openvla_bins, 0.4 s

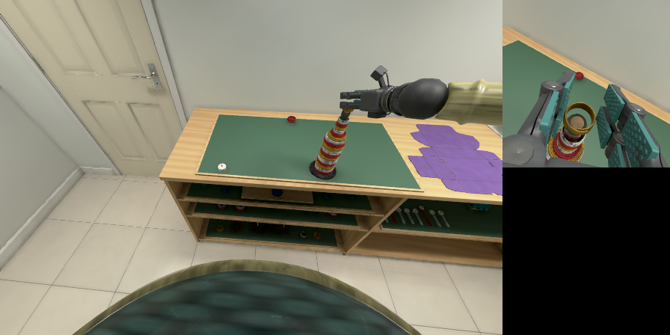R 332 -225 642, -19 -33 92, 98 -17 14, 39. Base. Camera 688, 0 -67 -74

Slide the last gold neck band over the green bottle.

128 131 132 128 128 128 87 128 128 128
